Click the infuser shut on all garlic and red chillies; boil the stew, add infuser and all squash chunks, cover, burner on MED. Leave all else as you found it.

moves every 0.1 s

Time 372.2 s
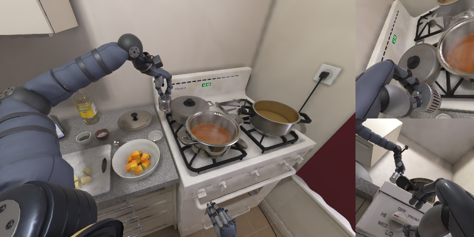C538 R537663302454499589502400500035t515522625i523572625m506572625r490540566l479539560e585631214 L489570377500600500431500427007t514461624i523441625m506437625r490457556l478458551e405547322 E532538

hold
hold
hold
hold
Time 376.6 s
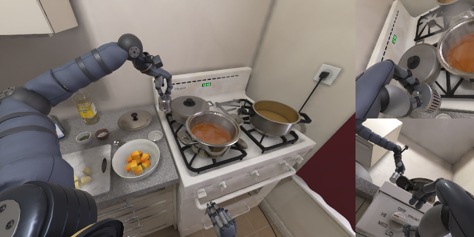C538 R537663302454499589502400500035t515522625i523572625m506572625r490540566l479539560e585631214 L489570377500600500431500427007t514461624i523441625m506437625r490457556l478458551e405547322 E532538

hold
hold
hold
hold
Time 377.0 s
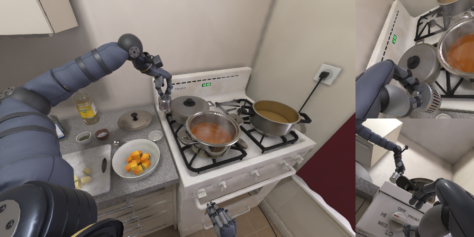C538 R537663302454499589502400500035t515522625i523572625m506572625r490540566l479539560e585631214 L489570377500600500431500427007t514461624i523441625m506437625r490457556l478458551e405547322 E532538

hold
hold
Lt504481492i498510496
hold
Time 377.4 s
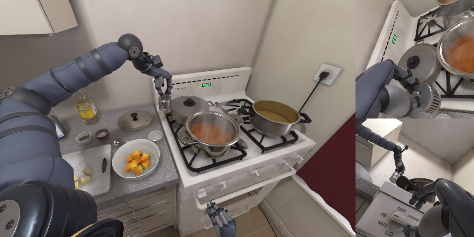C538 R537663302454499589502400500035t515522625i523572625m506572625r490540566l479539560e585631214 L489570377500600500431500427007t514461624i523441625m506437625r490457556l478458551e405547322 E532538

hold
hold
hold
hold
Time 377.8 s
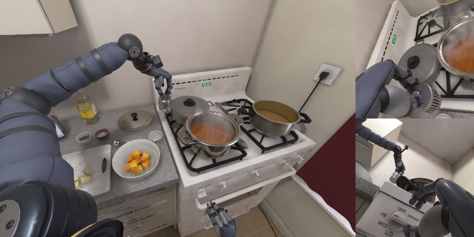C538 R537663302454499589502400500035t515522625i523572625m506572625r490540566l479539560e585631214 L489570377500600500431500427007t515461624i523441625m506438625r490457556l478458551e405547322 E532538

hold
hold
hold
hold
